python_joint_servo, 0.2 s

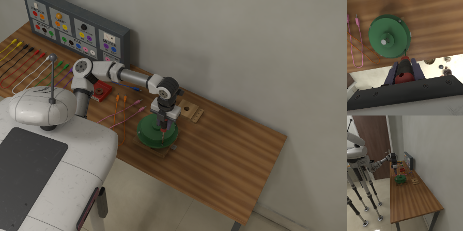R joints -20 107 68 115 65 102 87, 538 -262 214, 1 0 -100, -14 -99 0, 33. Torso joints 553. Base. Camera -461 -525 1569, 61 14 -78, 32 -94 8
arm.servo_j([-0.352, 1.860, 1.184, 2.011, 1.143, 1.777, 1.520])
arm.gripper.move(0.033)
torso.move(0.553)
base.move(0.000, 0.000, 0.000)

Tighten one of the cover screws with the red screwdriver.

arm.servo_j([-0.344, 1.841, 1.186, 2.009, 1.149, 1.789, 1.856])
arm.gripper.move(0.001)
